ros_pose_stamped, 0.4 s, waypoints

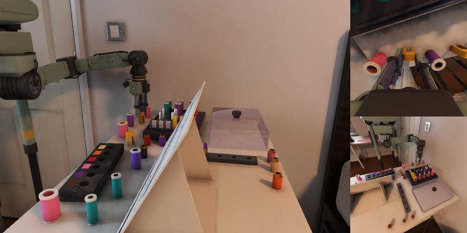R 552 327 51, 0 -1 -100, -29 -96 1, 28. Base. Camera 925 -797 377, -18 94 -28, 98 18 -1
pose: {position: {x: 0.5521, y: 0.3267, z: 0.0515}, orientation: {x: 0.989, y: -0.145, z: -0.002, w: 0.003}}
gripper: {position: 0.0282}
base: {forward: 0.0000, left: 0.0000, turn_left: 0.000}

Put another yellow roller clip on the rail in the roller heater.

pose: {position: {x: 0.5622, y: 0.2938, z: 0.1044}, orientation: {x: 0.993, y: -0.122, z: 0.000, w: 0.003}}
gripper: {position: 0.0184}
base: {forward: 0.0002, left: -0.0001, turn_left: 0.000}
